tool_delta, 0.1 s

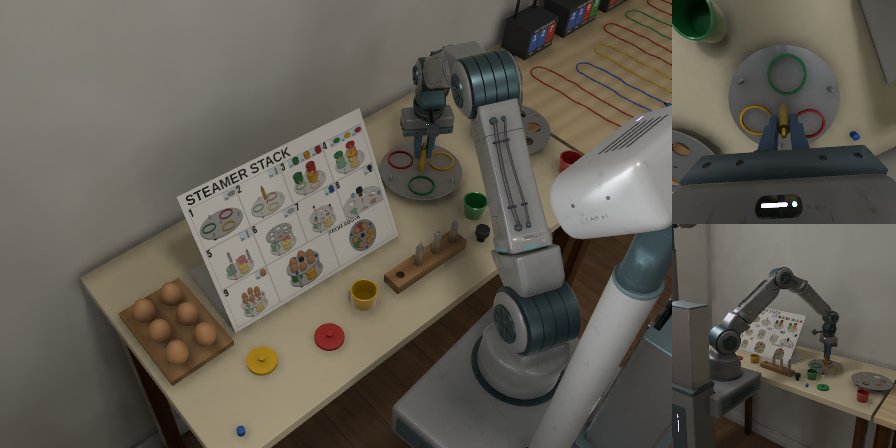R 204 1118 1214, 0 100 1, -99 0 -11, 15. Base. Camera 1187, 0 75 66, 100 0 0

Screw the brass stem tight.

R503499503500500562485 B500500500
